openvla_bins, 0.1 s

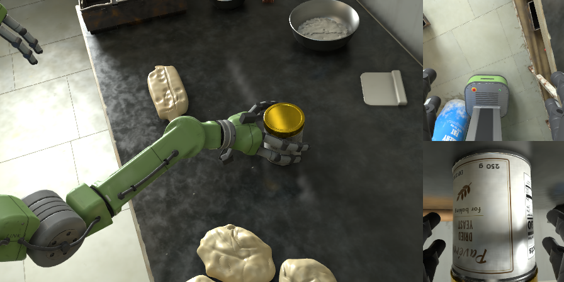R 165 -23 1040, 86 -6 50, -40 -69 61, 123, tips 18 -69 146, 18 70 146, -18 69 147, -18 -69 146. L -471 -196 1051, 9 63 77, 99 1 -12, 126, tips 18 74 147, 18 -74 147, -18 -74 147, -18 74 147. Camera 872, -9 -63 -77

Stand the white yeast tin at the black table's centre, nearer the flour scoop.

129 127 128 128 128 128 238 128 130 128 128 126 128 128 125 128 128 131 128 128 128 128 128 128 128 255 128 128 128 128 128 128 128 128 128 128 128 128
